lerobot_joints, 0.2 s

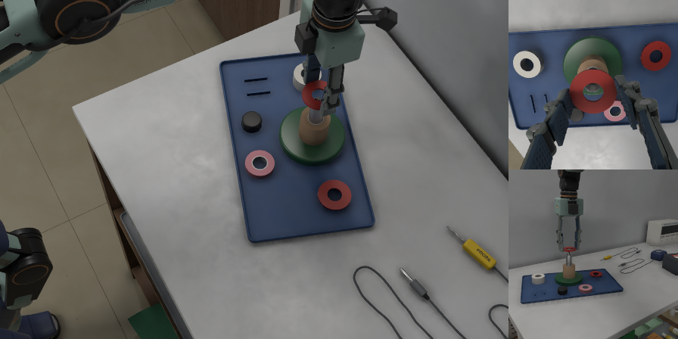R joints 0 58 1 50 -1 72 0, 699 -1 158, 0 0 -100, 0 -100 0, 55. Torso joints 399. Camera 320 -605 1143, 20 44 -87, 93 -36 3
{"j1.pos": 0.3, "j2.pos": 58.3, "j3.pos": 0.6, "j4.pos": 49.7, "j5.pos": -0.6, "j6.pos": 71.8, "j7.pos": 0.2, "grip.pos": 40, "t1.pos": 398.6}

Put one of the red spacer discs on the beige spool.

{"j1.pos": 0.2, "j2.pos": 59.2, "j3.pos": 0.6, "j4.pos": 49.9, "j5.pos": -0.7, "j6.pos": 70.7, "j7.pos": 0.2, "grip.pos": 33, "t1.pos": 398.6}
